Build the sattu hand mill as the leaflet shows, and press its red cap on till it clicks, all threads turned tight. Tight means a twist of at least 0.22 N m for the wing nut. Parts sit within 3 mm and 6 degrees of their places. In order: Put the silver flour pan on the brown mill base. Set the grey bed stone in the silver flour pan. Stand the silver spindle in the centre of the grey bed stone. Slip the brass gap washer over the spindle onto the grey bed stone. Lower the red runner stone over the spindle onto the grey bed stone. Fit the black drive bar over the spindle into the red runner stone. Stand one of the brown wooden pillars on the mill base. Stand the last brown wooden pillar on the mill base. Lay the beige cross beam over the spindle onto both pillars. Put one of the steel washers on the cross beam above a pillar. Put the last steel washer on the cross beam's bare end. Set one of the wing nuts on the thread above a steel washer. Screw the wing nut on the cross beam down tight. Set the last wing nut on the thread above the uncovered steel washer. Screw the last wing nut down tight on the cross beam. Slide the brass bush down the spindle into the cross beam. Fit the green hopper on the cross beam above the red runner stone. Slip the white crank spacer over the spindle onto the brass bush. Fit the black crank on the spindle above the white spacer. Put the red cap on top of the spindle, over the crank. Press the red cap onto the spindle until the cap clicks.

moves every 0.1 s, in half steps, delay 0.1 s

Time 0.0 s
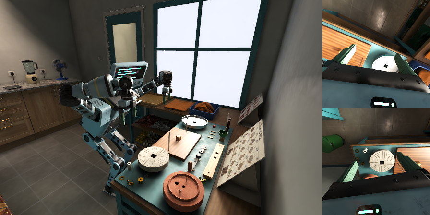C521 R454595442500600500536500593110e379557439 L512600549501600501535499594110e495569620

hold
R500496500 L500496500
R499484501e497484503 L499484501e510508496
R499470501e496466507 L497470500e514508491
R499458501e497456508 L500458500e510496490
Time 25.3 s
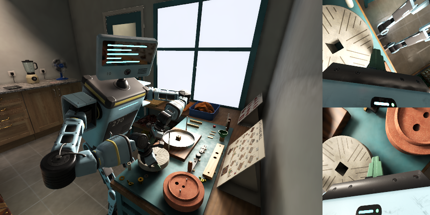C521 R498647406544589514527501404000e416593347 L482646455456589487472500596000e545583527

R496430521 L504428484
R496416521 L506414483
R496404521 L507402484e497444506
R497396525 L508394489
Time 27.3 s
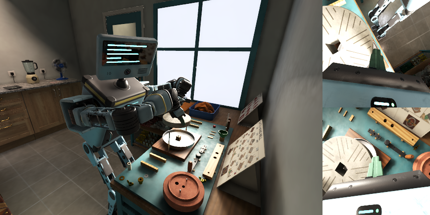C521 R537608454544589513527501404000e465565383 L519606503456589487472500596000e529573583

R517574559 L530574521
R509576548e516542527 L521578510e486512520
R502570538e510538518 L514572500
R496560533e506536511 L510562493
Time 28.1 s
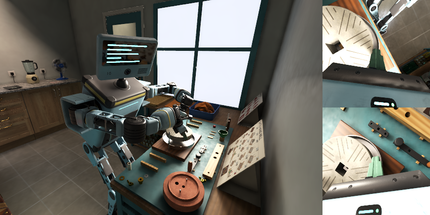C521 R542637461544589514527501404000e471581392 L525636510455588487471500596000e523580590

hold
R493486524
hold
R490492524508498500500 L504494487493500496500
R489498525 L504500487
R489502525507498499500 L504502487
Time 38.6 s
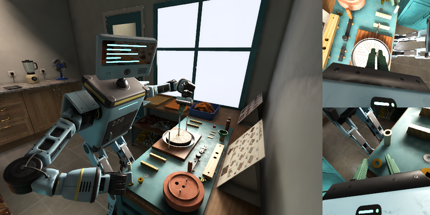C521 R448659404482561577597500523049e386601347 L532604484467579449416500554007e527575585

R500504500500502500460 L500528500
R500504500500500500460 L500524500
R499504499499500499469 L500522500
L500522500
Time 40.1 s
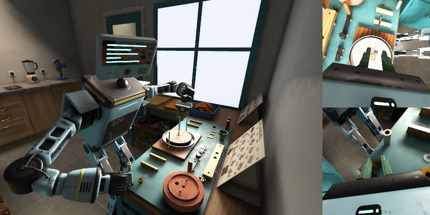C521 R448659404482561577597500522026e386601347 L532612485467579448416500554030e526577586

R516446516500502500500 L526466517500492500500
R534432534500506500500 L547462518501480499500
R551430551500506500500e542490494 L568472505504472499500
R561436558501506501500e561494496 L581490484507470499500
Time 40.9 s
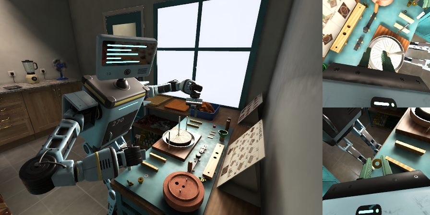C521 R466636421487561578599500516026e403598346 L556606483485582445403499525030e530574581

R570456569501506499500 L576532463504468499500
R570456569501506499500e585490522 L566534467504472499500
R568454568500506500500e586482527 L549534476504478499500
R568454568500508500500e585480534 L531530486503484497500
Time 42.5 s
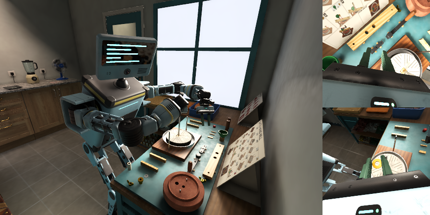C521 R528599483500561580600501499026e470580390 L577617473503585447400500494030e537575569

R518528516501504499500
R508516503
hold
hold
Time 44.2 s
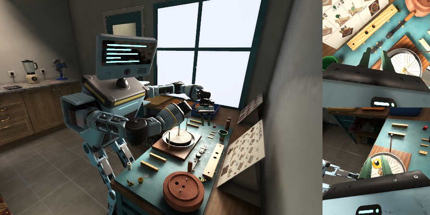C521 R533612488501561579600501498026e473586397 L577617473503585447400500494030e537575569

R500552500
R499552501
R500552503
R501550501
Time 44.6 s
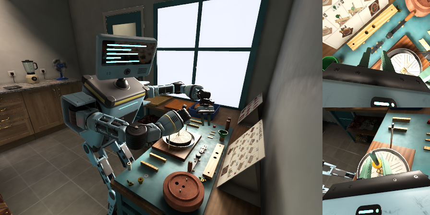C521 R533623489501561579600501498026e472592397 L577617473503585447400500494030e537575569

R500544500
R499534501
R499526501
R500522500500502500500
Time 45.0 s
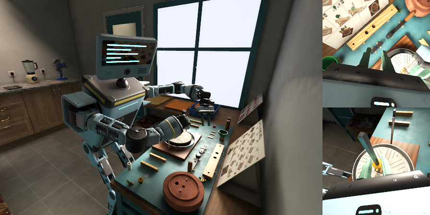C521 R533632489501561579600501498026e471598398 L577617473503585447400500494030e537575569

R501520499
R500516497
R500510494
R500504489
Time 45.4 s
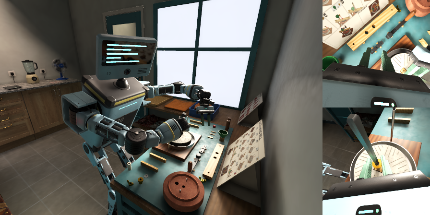C521 R533636489502561579600501497026e470600398 L577617473503585447400500494030e537575569

hold
hold
R500502500
R500506503
R500520503
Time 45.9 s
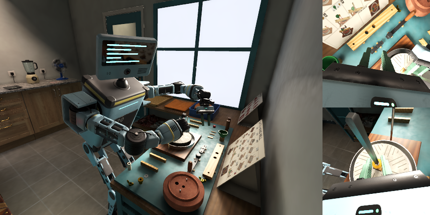C521 R533636488502561580600501497026e470601398 L577617473503585447400500494030e537575569

R500532503
R499534501
R499528501
R500516500
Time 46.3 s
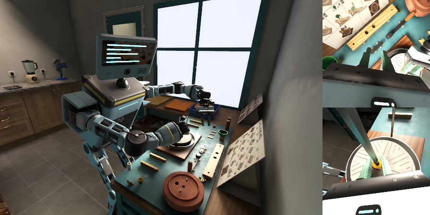C521 R533642488501561579600501497026e470604399 L577617473503585447400500494030e537575569

hold
hold
R500500500500500500512
hold
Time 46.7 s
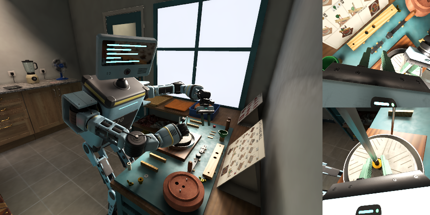C521 R533644488502561579600501497026e469605400 L577617473503585447400500494030e537575569

hold
hold
R500498497
R500486483
R500470463
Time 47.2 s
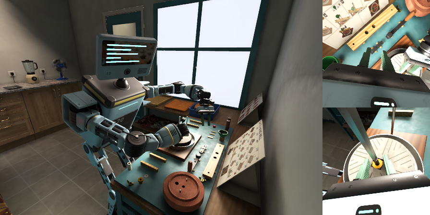C521 R533644488501561579600501497038e469605399 L577617473503585447400500494030e537575569

R498458448
R497452435e489468452 L499500496
R498446425497498500500 L493504479
R496446419493498501500 L486508458
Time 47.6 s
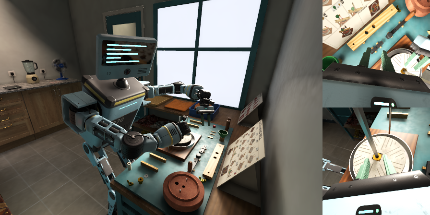C521 R533636477502561579600501497038e467600391 L577617472503585447400500494030e537575569

R493450414490498501500 L477512432
R490456408489496500500 L470514414
R488464404492496500500 L466518404
R484472402492496500500 L467518403500498500503e520498421
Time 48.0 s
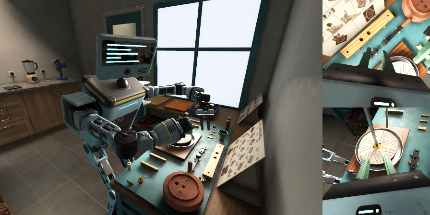C521 R531625458500566575600501499038e463591380 L572619458503585447400500495030e541575559

R481482400489498500500 L467518403e515496419
R478490400489498500500 L466516401e511500415
R476500400490496501500 L466516401e505500415
R474508398492496500497 L467518403e501502408
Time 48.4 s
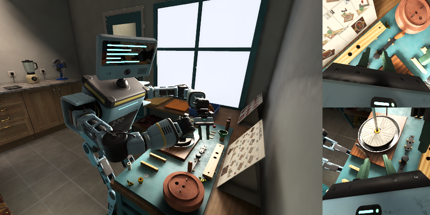C521 R527620436499572570600501501038e456587370 L565623436503585448400500494033e545575540

R473518400490498499500 L467518403e495506405
R470526403489498500500 L464518403e490508405
R469528404489498500500 L467516403e483508407
R469532404489498500500 L467516403e476510405
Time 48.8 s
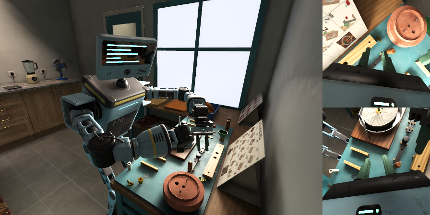C521 R521624414498576564600501503035e447586362 L557627414503585448400500494033e544576520

R469532404490496501500 L467516403e469512404
R470532405490496501500 L466518404e462514403
R473528411490498499500 L469516407e453514408
R473526419490498499500 L471514415
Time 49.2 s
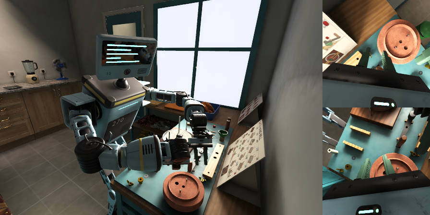C521 R514631392496581558600501505035e439587356 L550631393503585448400500494033e537579498

R480520438492498500500 L477510435
R486516460 L486508458
R494506480497500500500 L496502482
L499502496
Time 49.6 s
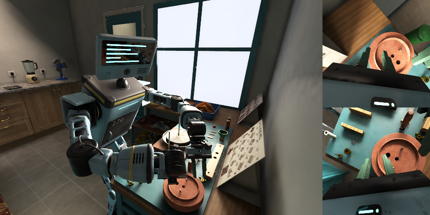C521 R510635378496584554600501506035e435587354 L545633378503585448400500494033e527582482

R501500501
L500500500
hold
hold
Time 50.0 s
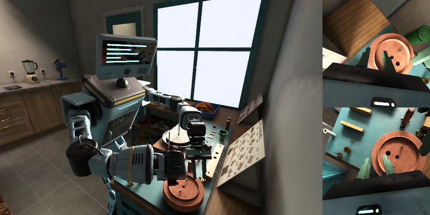C521 R510635377496585553600501506035e435587354 L544634377503585448400500494033e527582482

hold
Le500482497
Le499470496
Le497472497
Le496474496
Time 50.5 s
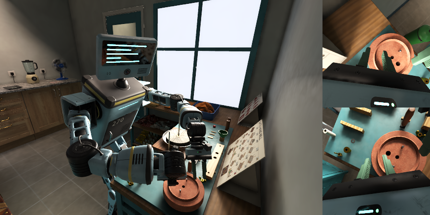C521 R510635377496584553600501506035e435587354 L545634377504585448400500494033e526579481

Le494474494
Le493474493
hold
hold
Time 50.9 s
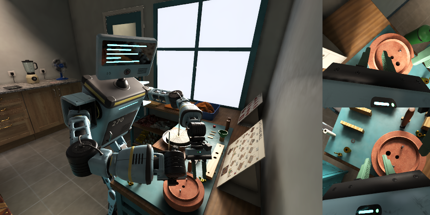C521 R510635377496584553600501506035e435587354 L545634377504585448400500494033e525573480

hold
R501514501 L499516501500502500500
R501530501 L499530501
R503538500500502500500 L500538500
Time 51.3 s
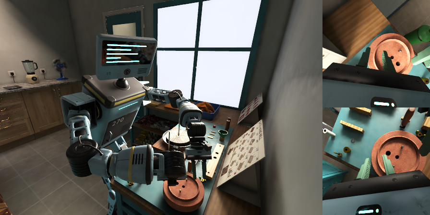C521 R510636377496585553600501506035e435588354 L544635377503585448400500494033e525573480

R503536500 L500538500
R500534500 L499534501
R499528501 L500528500
R500514500 L500516500
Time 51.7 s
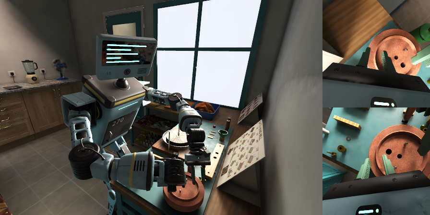C521 R510645378496584553600501505035e435591355 L544643377503585448400500494033e525578479

R500504500
hold
R500500500500500500465 L501500501500500500467
hold
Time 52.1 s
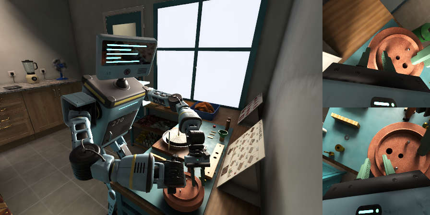C521 R510646378497585553600501505035e435592355 L544645377503585447400500494033e525579479

hold
hold
hold
hold
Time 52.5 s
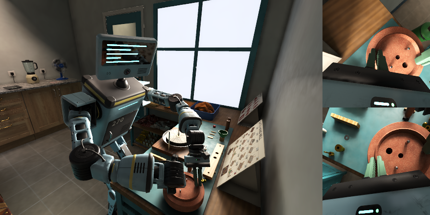C521 R510646378497585553600501505008e435592355 L544645378503585447400500495007e525579479

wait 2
R500488500 L503488500
R500472500 L503472500
R501446507 L506446503
R503424514e504460496 L507422510
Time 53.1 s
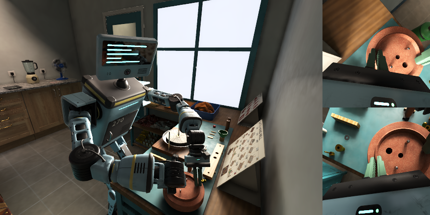C521 R510645377496585553600501505007e435592355 L544644378502585448400499495007e525578480

R507408527 L510412527
R513406541 L516410541
R520412557 L523414554
R523424565 L526424562
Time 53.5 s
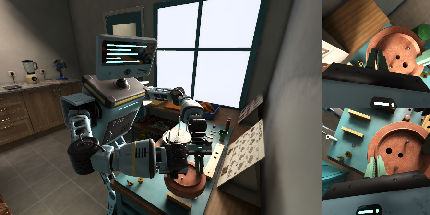C521 R512629383496585553600502504007e437584355 L546628383502585448400499495007e530568487

R523432571 L526430568e526444571
R524436575 L526434573e521444575
R524440578 L527438578
R524444581 L529444579
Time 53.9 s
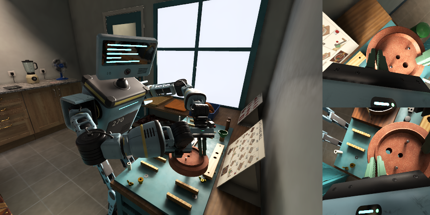C521 R518616397496585553600502504007e443578359 L551615398502585448400499495007e536557502

R527446581 L530446578
R527448581 L529446579
R526450582 L529446579
R526448582e538472544 L529446579
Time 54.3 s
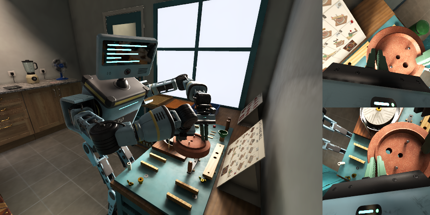C521 R524606415496585553600502504007e452573366 L558606416502586448400499495007e539551519

R526448582e541468549 L529448579497498497500e497478576
R526450582e543466556 L530448581
R526450582e540468559 L530448581
R527454583e540474565 L530452581
